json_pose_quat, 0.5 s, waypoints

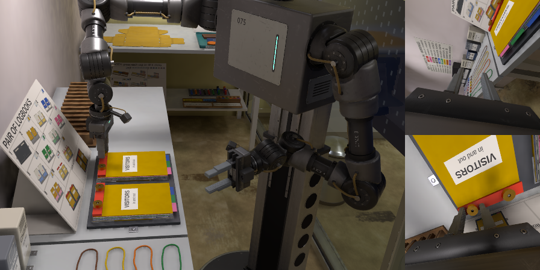R 472 -292 904, 0 0 -100, 67 74 0, 33. L 366 113 969, 99 -6 -10, -10 1 -100, 40. Base. Camera 1024 861 1616, -57 -68 -46, -78 62 5
{"right": {"position": [0.472, -0.292, 0.904], "rotation": [0.001, 0.362, 0.932, -0.001], "gripper": 0.033}, "left": {"position": [0.366, 0.113, 0.969], "rotation": [0.461, -0.507, 0.541, -0.489], "gripper": 0.040}, "base": [0.000, 0.000, 0.000]}

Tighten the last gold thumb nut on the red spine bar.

{"right": {"position": [0.472, -0.293, 0.904], "gripper": 0.012}, "left": {"rotation": [0.461, -0.507, 0.540, -0.489]}}
